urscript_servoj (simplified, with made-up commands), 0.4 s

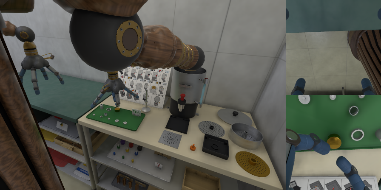R joints 21 76 -103 115 69 -84 51, 513 53 70, 5 0 -100, 71 70 4, 23, tips 0 -22 163, 146 0 158, 0 21 163, -146 0 158. L joints 102 108 -107 142 -93 65 -9, 354 475 188, 1 0 -100, 68 -74 0, 195, tips 0 110 179, 110 0 179, 0 -110 179, -110 0 179. Torso joints 364. Base. Camera -147 -403 548, 82 34 -46, 39 -92 2
right: servoj([0.3729, 1.3351, -1.7985, 2.0037, 1.2041, -1.4720, 0.8974])
right: rq_move(224)
right: set_thumb([0.000, -0.022, 0.163])
right: set_index([0.146, 0.000, 0.158])
right: set_middle([0.000, 0.021, 0.163])
right: set_ring([-0.146, 0.000, 0.158])
left: servoj([1.7860, 1.8795, -1.8740, 2.4852, -1.6263, 1.1381, -0.1613])
left: rq_move(0)
left: set_thumb([0.000, 0.110, 0.179])
left: set_index([0.110, 0.000, 0.179])
left: set_middle([0.000, -0.110, 0.179])
left: set_ring([-0.110, 0.000, 0.179])
set_torso([0.364])
set_base([0.000, 0.000, 0.0000])

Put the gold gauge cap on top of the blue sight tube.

right: servoj([0.3740, 1.3357, -1.7980, 2.0026, 1.2048, -1.4718, 0.8950])
right: rq_move(188)
right: set_thumb([0.000, -0.045, 0.177])
right: set_index([0.136, 0.000, 0.166])
right: set_middle([0.000, 0.044, 0.177])
right: set_ring([-0.136, 0.000, 0.166])
set_base([0.000, 0.000, 0.0001])
